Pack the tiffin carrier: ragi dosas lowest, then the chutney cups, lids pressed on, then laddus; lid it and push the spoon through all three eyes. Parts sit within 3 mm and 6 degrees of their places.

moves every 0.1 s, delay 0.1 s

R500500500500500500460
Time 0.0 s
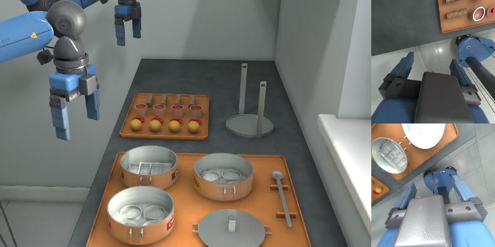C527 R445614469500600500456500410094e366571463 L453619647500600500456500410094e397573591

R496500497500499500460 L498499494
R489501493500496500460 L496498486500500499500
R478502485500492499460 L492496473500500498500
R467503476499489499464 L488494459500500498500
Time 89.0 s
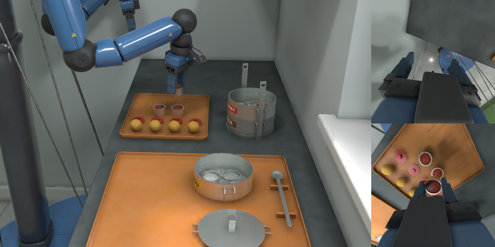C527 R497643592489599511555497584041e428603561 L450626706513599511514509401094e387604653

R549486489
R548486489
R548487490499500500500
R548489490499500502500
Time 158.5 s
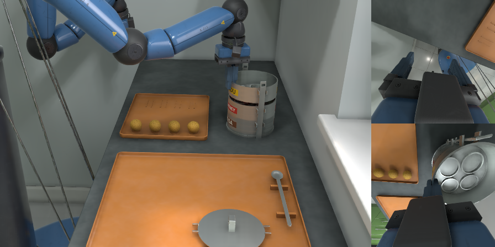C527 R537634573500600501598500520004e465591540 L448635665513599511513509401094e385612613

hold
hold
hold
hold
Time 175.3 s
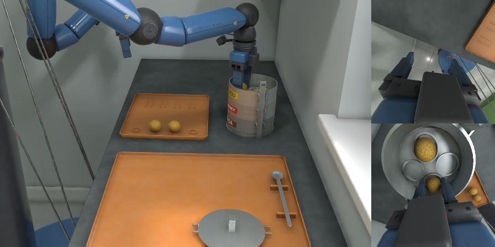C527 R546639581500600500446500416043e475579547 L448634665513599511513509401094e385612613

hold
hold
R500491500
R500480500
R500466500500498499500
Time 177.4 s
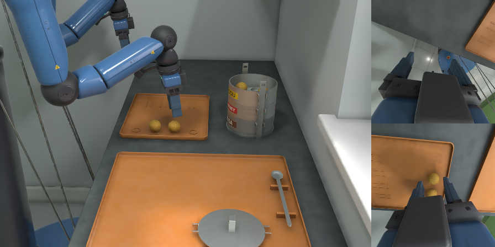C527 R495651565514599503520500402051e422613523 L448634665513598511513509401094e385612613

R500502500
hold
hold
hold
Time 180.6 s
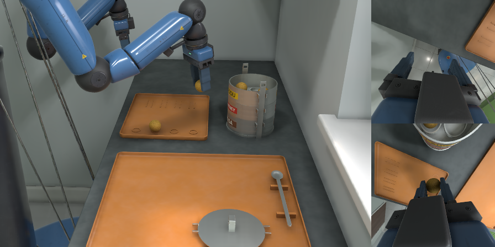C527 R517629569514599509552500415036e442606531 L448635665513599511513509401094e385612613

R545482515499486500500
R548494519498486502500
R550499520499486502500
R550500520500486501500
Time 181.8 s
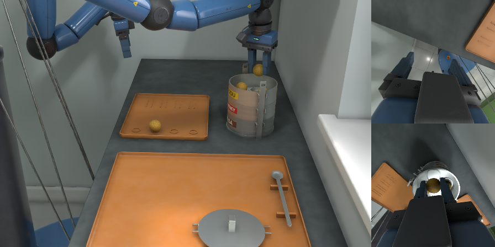C527 R560625585507599511584500445036e482569546 L448635665513599511513509401094e385612613

hold
R501509501
R501518500
R500525499
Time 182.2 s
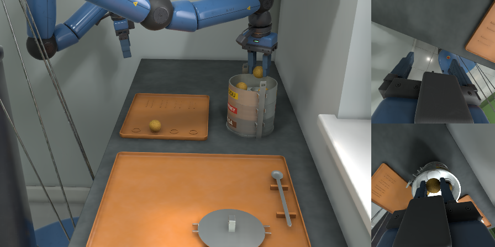C527 R560627585508599511584500445036e482569546 L448635665513599511513509401094e385612613

R500528499
R499522500501499500500
R499514500501499500507
R500506500500500500500
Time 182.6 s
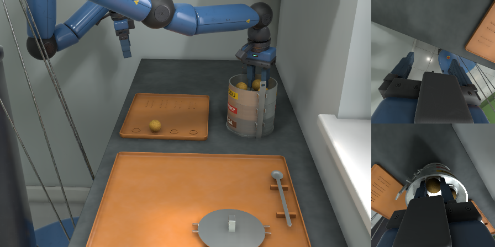C527 R560638585507599512584500446036e483568547 L448635665513599511513509401094e385612613

R500501500
hold
hold
hold
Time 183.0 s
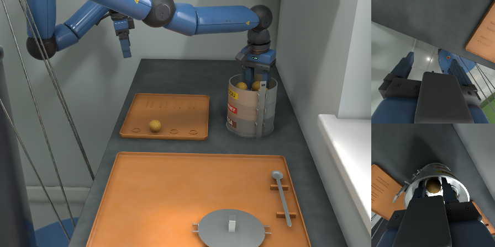C527 R560639585507599512584500446043e483567547 L448635665513599511513509401094e385612613

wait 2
R500491500
R500480500
R500466500
R497458499499500500507
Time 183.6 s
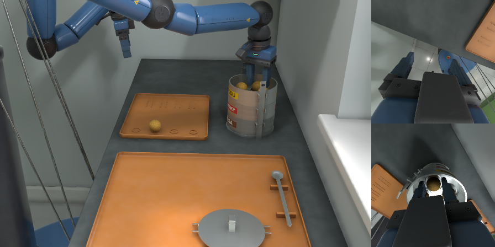C527 R560635585507599512584500445043e483568546 L448635665513599511513509401094e385612613

R484467494498500501500
R468483487498500502500
R458499483498500502500
R453509481
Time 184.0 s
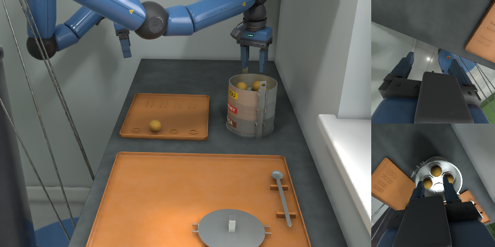C527 R553621582507599510584500445050e477577545 L448635665513599511513509401094e385612613

R451513480499500500500
R452514481499500499500
R453515482499500499500
R452516484500500498500
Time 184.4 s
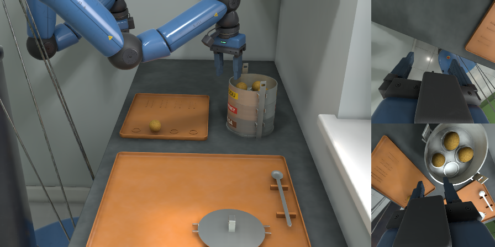C527 R533625574508599508584498445050e460595538 L448634665513599511513509401094e385612613

R452519489500500499500
R452522493499500501500
R453524495498500503500
R453524496497500504500
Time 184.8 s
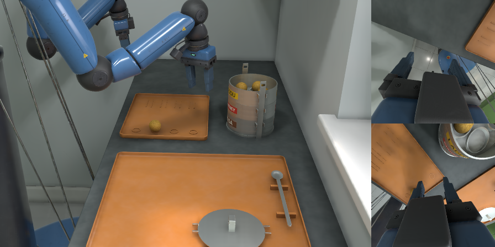C527 R511633569509599508584497445050e441607531 L448634665513599511513509401094e385612613

R453524497497500504500
R453524497497500504500
R456523496497500504500
R462521496497500504500
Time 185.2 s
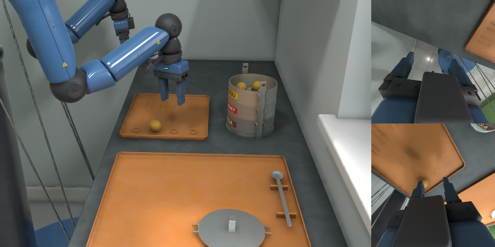C527 R491644568504600503584499445050e425612525 L448635665513599511513509401094e385612613

R475518498498500503500
R489514499
R497508500
hold
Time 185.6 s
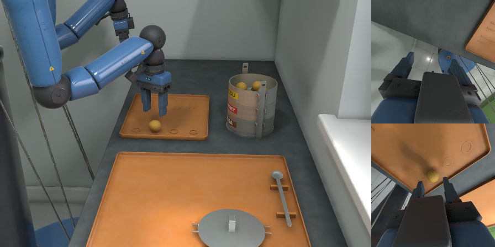C527 R479652567500600500584500445050e417613520 L448634665513598511513509401094e385612613

hold
hold
hold
R500506500499500500500
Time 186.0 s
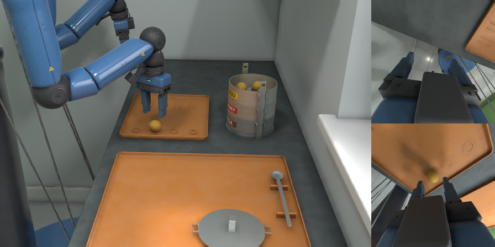C527 R479653567500600501584500445050e417613520 L448634665513599511513509401094e385612613

R501514500
R501521500
R500524500
R499520500
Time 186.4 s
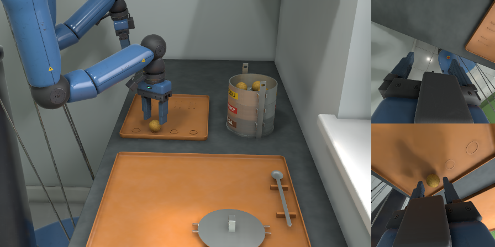C527 R479660567500600500584500445050e416613520 L448635665513599511513509401094e385612613

R499512500
R500505500
hold
R500500500
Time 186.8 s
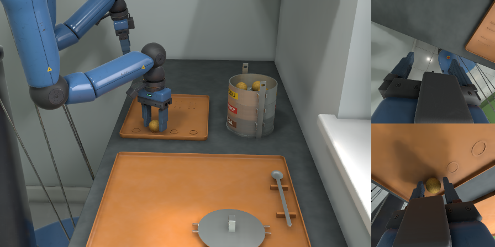C527 R479665567500600500584500445050e415613519 L448634665513599511513509401094e385612613

R500500499500500500484
hold
hold
hold
hold
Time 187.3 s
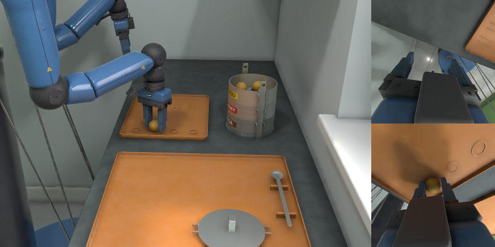C527 R479665567500600500584500445036e415613519 L448634665513599511513509401094e385612613

hold
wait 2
R501491501
R505481501
R517471501
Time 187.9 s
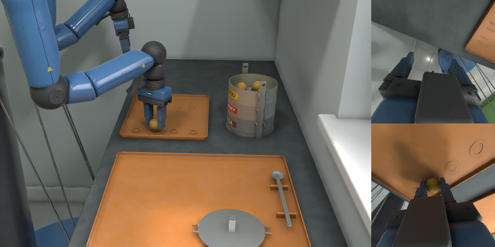C527 R480662567500600500584500445036e416613520 L448634665513599511513509401094e385612613

R529464502501500499500
R537462503502500497500
R540464503502500496500
R542465504503500495500
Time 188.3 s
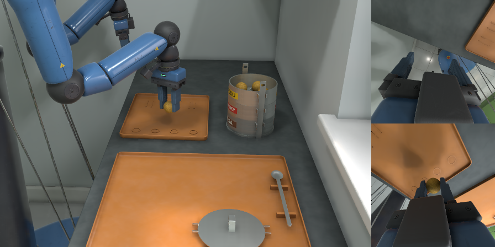C527 R493647567503600502584499445036e425612525 L448635665513598511513509401094e385612613

R542465504503500493500
R542465503503500492500
R542466503503500493500
R544470503502500496500
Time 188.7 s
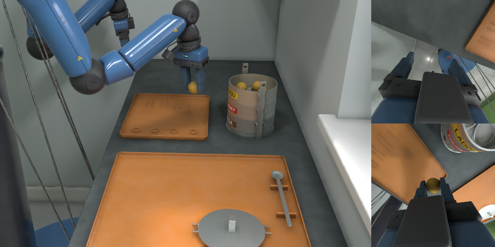C527 R512631569513599507583493445036e438608531 L448634665513598511513509401094e385612613

R547477501500500499500
R549487500497500503500
R550495499496500507500
R547499498496500508500
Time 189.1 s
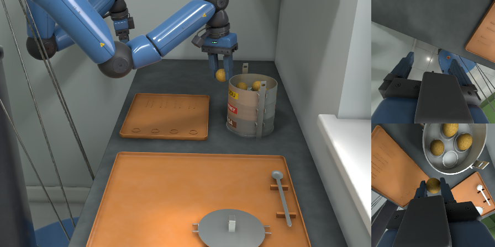C527 R533623569511599505584493445036e456598536 L448634665513598511513509401094e385612613

R541500498496500508500
R529503499497500506500
R515506499
R505505499
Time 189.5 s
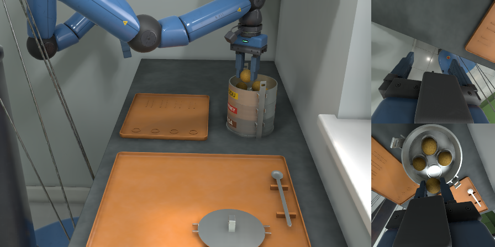C527 R549624568500600500584500446036e475582540 L448635665513599511513509401094e385612613

hold
R499500500500500500500
hold
hold
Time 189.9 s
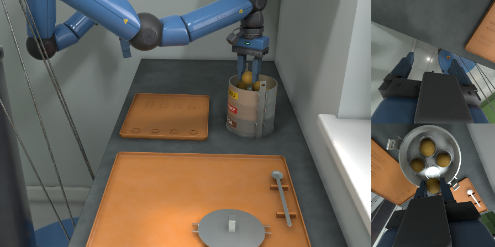C527 R549625568500600500584500446036e476581540 L448634665513598511513509401094e385612613

R500509501
R499518501
R499525501
R500527501
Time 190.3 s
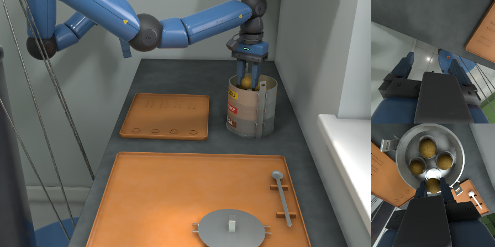C527 R549630568500600500584500446036e475581540 L448635665513599511513509401094e385612613

R500522500
R500514500500500500507
R499507500
R499501500
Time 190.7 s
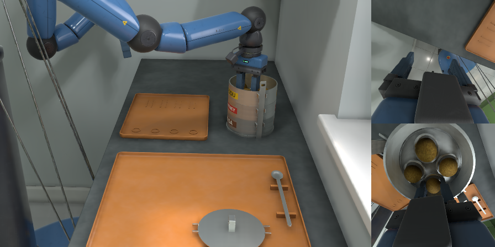C527 R549639568499600500584500446036e475582540 L448635665513599511513509401094e385612613

hold
hold
hold
hold
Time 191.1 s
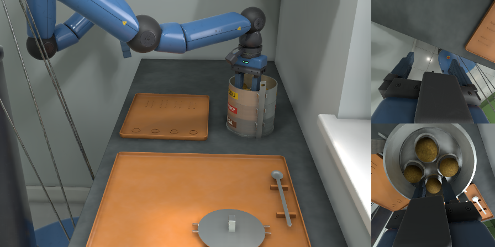C527 R549639568500600500584500446043e475582540 L448635665513599511513509401094e385612613

hold
R500491500
R500479500
R500464500500499499500
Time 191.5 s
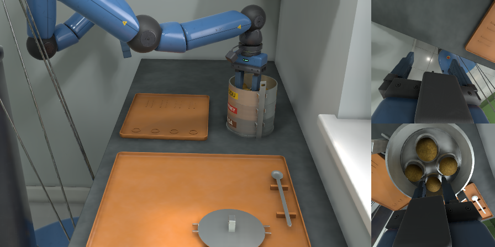C527 R549636568500600500584500446043e475582540 L448635665513599511513509401094e385612613

R500455497500498498497
R499459483501496496500
R497470466502494494500
R494485454502493493500
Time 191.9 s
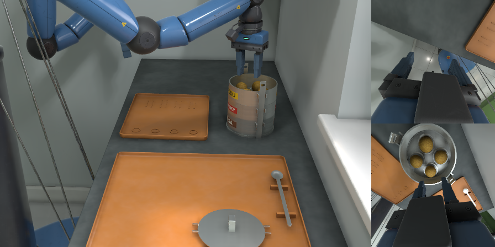C527 R549620566504600501586497449043e474583539 L448635665513599511513509401094e385612613

R493497448501493494500
R492507446499494496500
R492514448498494499500
R491517450497494501500
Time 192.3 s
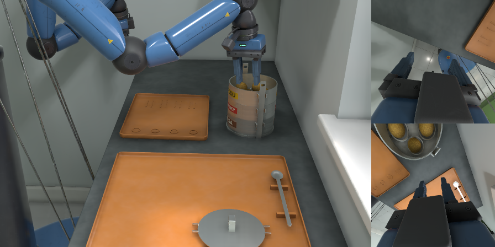C527 R545619541513599503590490459040e467592527 L448634665513598511513509401094e385612613

R491517450497494502500
R490517449497494503500
R490517449498494504500
R490517450499494504500
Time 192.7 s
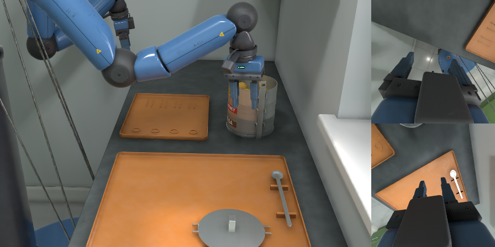C527 R541626519509600500594492468040e462597518 L448635665513599511513509401094e385612613

R489517450499494504500
R489516450499494505500
R490516450499494504500
R491516450499494503500
